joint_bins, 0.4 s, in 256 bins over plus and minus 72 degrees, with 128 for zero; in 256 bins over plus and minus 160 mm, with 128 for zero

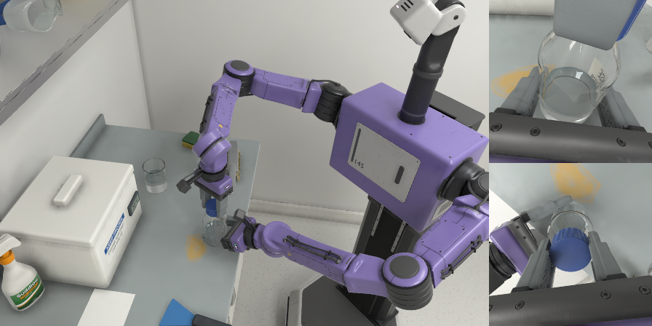R joints 106 51 78 100 65 108 1, 513 -220 132, 0 0 -100, 22 -97 0, 46. L joints 79 8 73 85 0 15 78, 513 -222 38, 37 -85 -37, -92 -40 0, 70. Torso joints 779. Camera 923 433 958, -47 -60 -65, -80 60 3

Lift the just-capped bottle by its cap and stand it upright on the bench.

125 128 132 128 125 131 181 97 128 128 128 128 128 128 128 161 128
